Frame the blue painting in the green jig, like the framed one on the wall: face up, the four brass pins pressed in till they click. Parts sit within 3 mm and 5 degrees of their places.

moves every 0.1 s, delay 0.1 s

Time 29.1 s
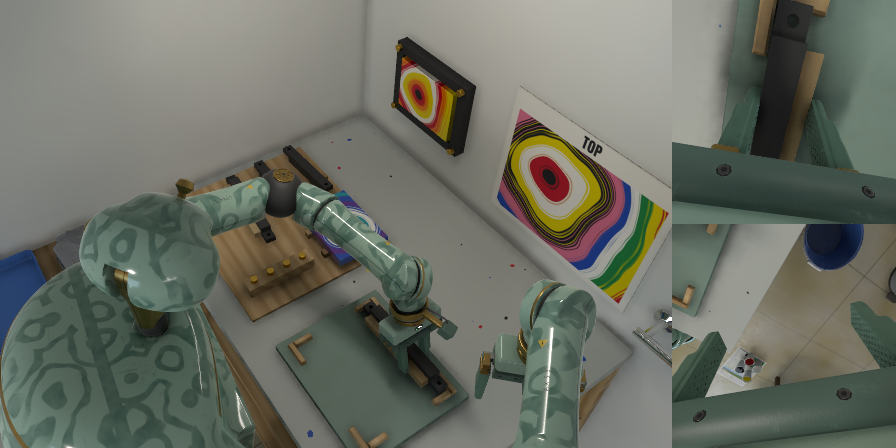C547 R570716364500600500598500480110e542668297 L539768409514597480417500444039e474708465

L499506501503500502500
L500507501
L501505501
L500502500501499500500
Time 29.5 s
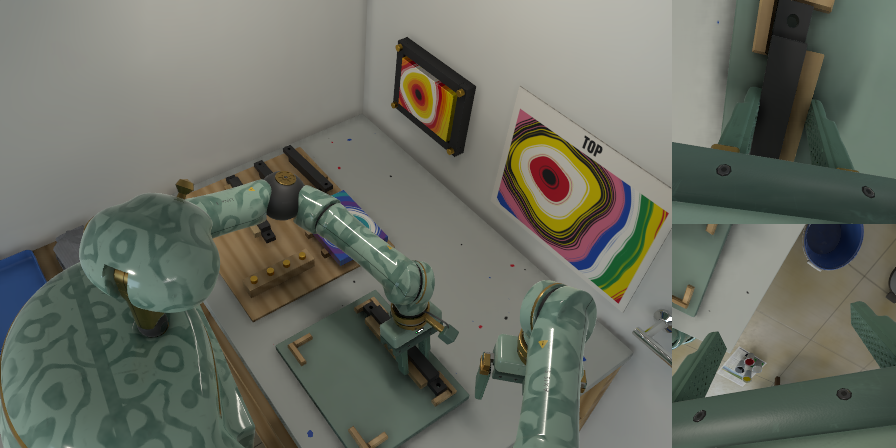C547 R570716364500600500598500480110e542668297 L539771409512598483417500444039e475709463

L500500500
hold
L500499500500500501500
hold
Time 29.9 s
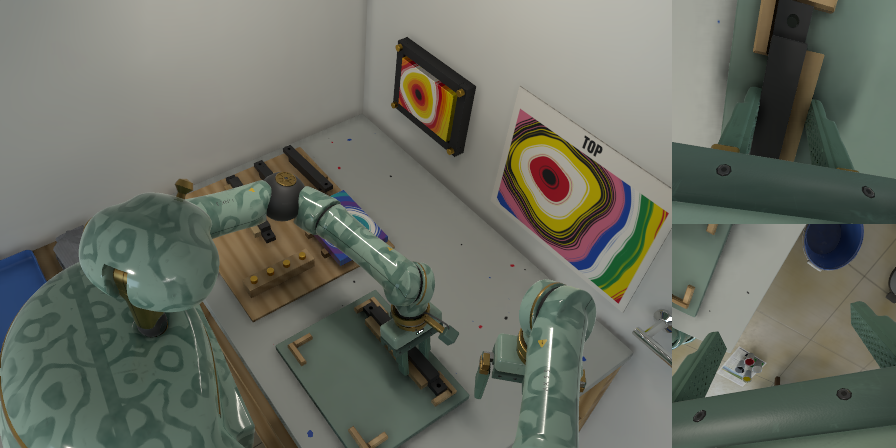C547 R570716364500600500598500480110e542668297 L539771409511598483418500443039e476709463

hold
L499500500500500499513
hold
hold
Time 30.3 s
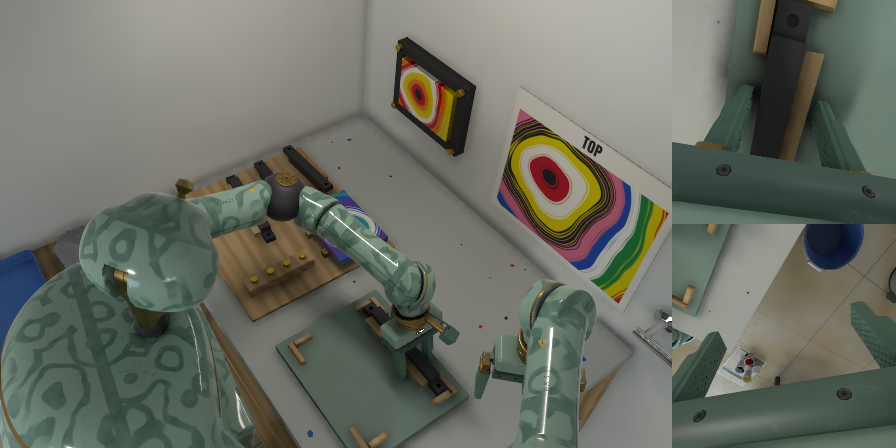C547 R570716364500600500598500480110e542668297 L539771409512598483418500443052e476709463

hold
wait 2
L500492500
L500484500
L498474502
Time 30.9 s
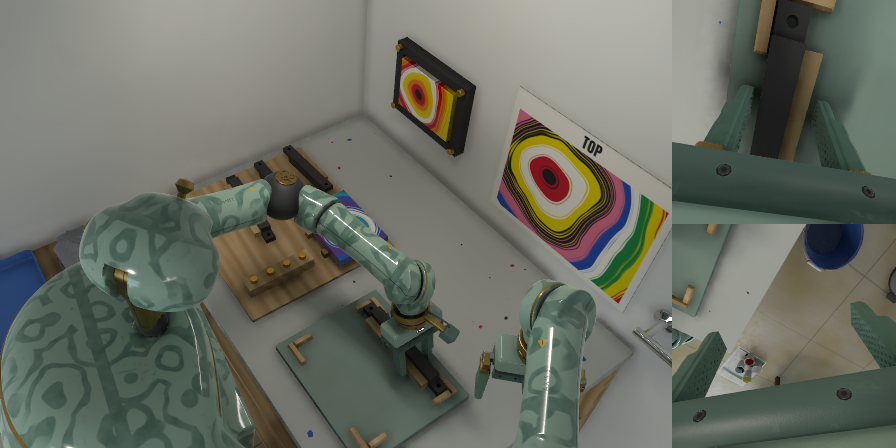C547 R570716364500600500598500480110e542668297 L539768409512598483418500443052e476707463

L496467504
L489474512
L480488522
L469497534500501501500
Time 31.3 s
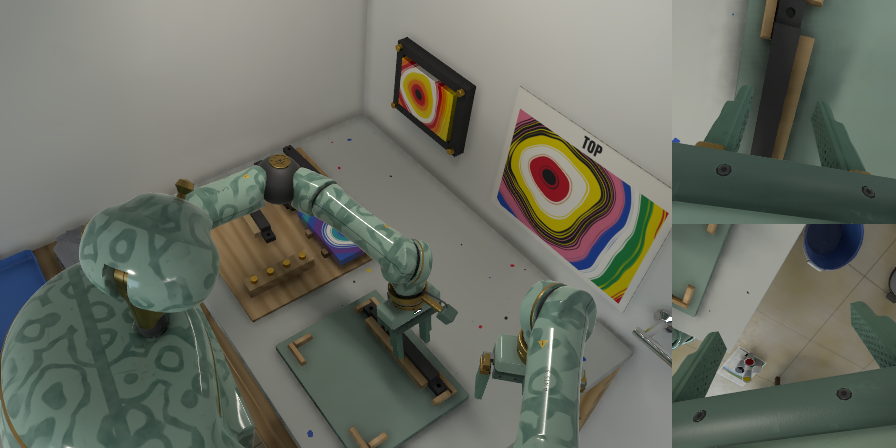C547 R570716364500600500598500480110e542668297 L534758415512598483418500443052e472701470

L462500542
L457500547500501501500
L454501549500502501500
L454501550
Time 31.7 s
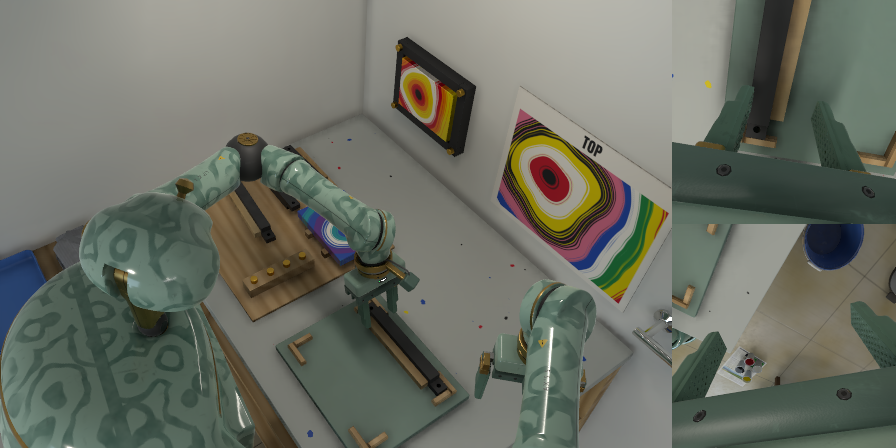C547 R570716364500600500598500480110e542668297 L518758434512598483417500445052e452701485

L454501551
L454501551500501501500
L454501550500502500500
L454501550
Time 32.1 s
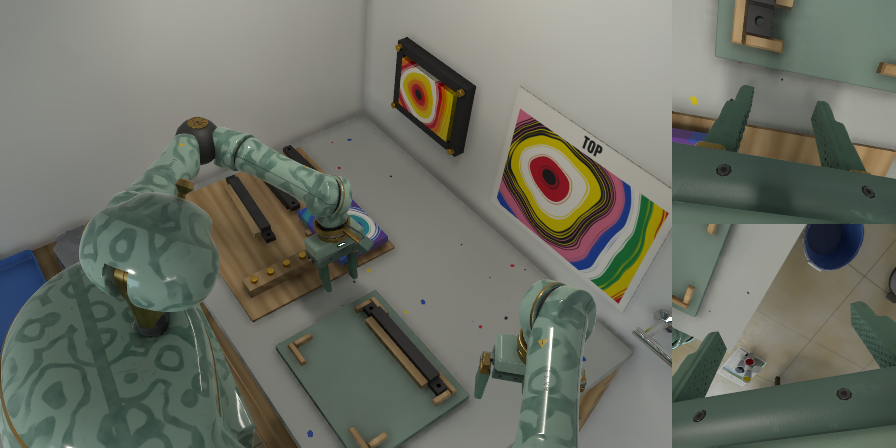C547 R570716364500600500598500480110e542668297 L499758456512598483416501446052e427700495

L454501551500501501500
L454501551500501501500
L454501551500502501500
L454501551
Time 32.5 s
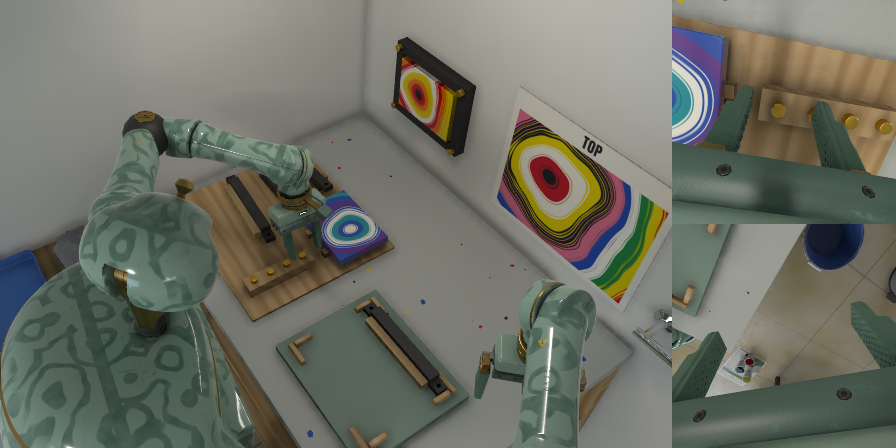C547 R570716364500600500598500480110e542668297 L480759477511598483415501448052e402698495

L454501550500501501500
L456501549
L458501547500501500500
L464500539
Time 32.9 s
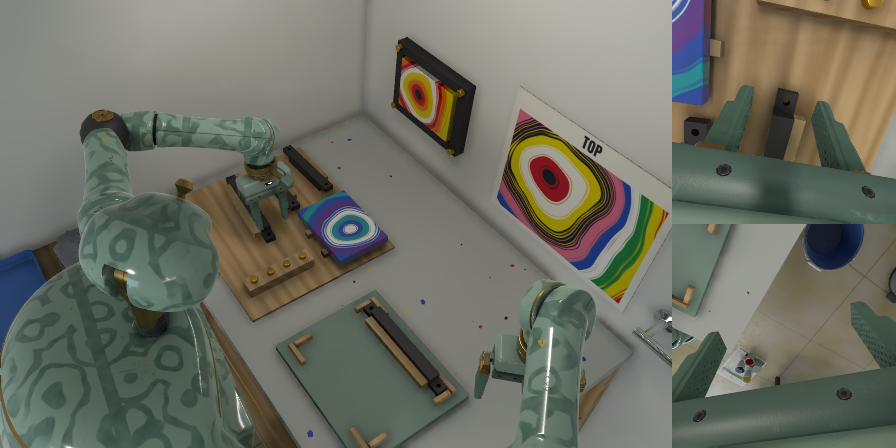C547 R570716364500600500598500480110e542668297 L462759498511598482414500449052e386694491

L472500530
L483500518
L492500509501501501500
L497500503
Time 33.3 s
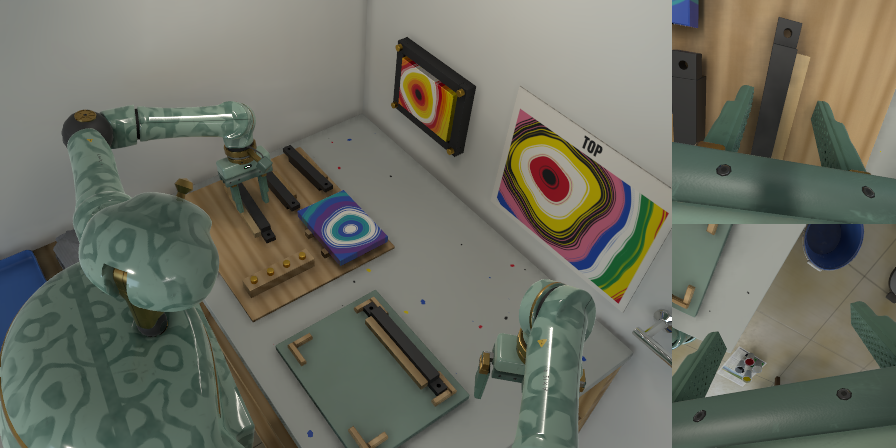C547 R570716364500600500598500480110e542668297 L454759507511598482413500450052e382693489

L499500501500500500500
hold
hold
L500510499501500500500
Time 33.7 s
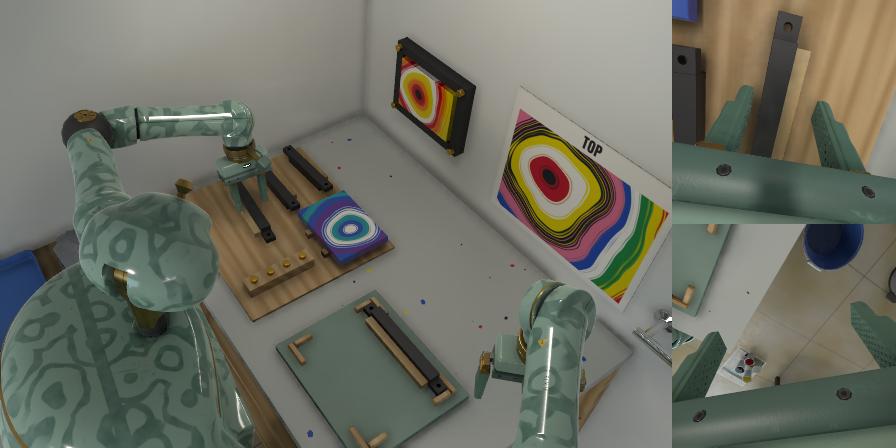C547 R570716364500600500598500480110e542668297 L453760508511598482413500450052e382693489

L500520499
L500526500
L500525500
L499519500
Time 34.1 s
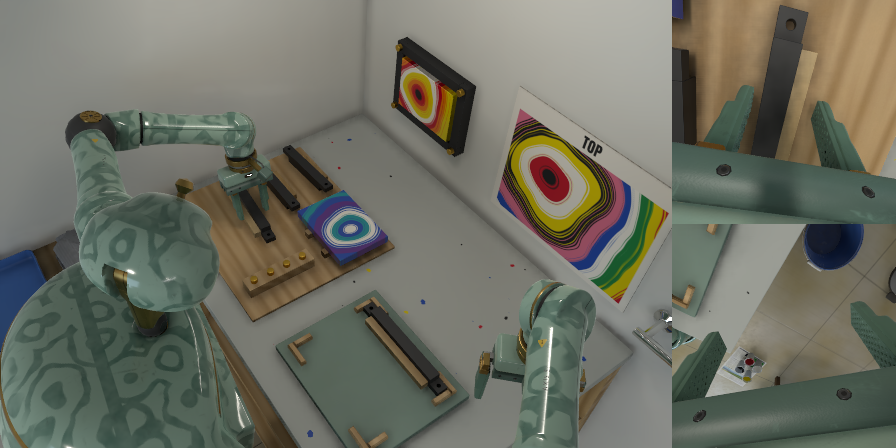C547 R570716364500600500598500480110e542668297 L454769508510598483413500450052e384695490

L499512500
hold
L500501499
hold
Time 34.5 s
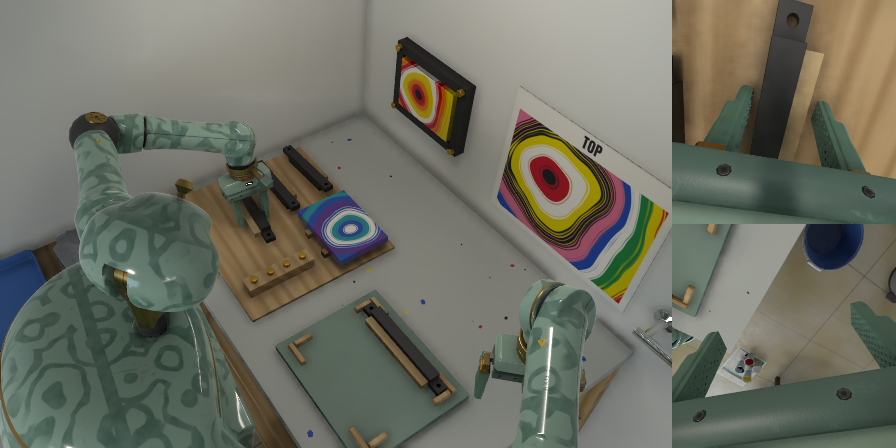C547 R570716364500600500598500480110e542668297 L453773508511598483413501450052e384695490

L500499500501500500460
L500499500501500500460
L500499500500500500461
hold
